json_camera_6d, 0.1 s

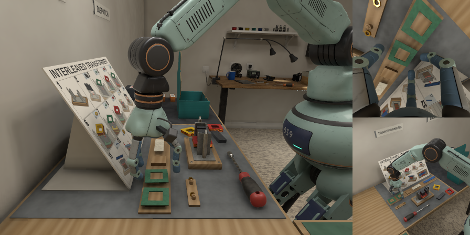R -69 116 509, -7 95 31, -99 -4 -11, 71, tips 0 -70 147, 26 15 147, -26 15 147. Base. Camera 311, 3 -95 -31
{"arm": {"position": [-0.069, 0.116, 0.509], "rotation": [0.095, 0.315, -0.944, -0.993, -0.038, -0.112], "gripper": 0.071, "thumb": [0.000, -0.070, 0.147], "index": [0.026, 0.015, 0.147], "middle": [-0.026, 0.015, 0.147]}, "base": [0.000, 0.000, 0.000]}

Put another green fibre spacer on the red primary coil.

{"arm": {"position": [-0.070, 0.118, 0.510], "rotation": [0.095, 0.315, -0.944, -0.993, -0.038, -0.112], "gripper": 0.071, "thumb": [0.000, -0.069, 0.147], "index": [0.027, 0.015, 0.148], "middle": [-0.026, 0.016, 0.148]}, "base": [0.000, 0.000, 0.000]}
